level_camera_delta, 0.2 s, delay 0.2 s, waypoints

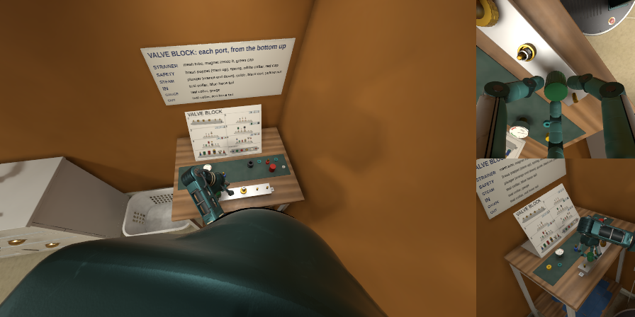R -105 764 294, 0 100 0, -90 0 -44, 37, tips 0 -27 151, 24 14 151, -23 13 151. Base. Head 20 57. Camera 844, 0 84 54, 100 0 0

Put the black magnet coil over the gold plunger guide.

R501482501500499500510t500495501i504503501m494503501 B500500500 E499500
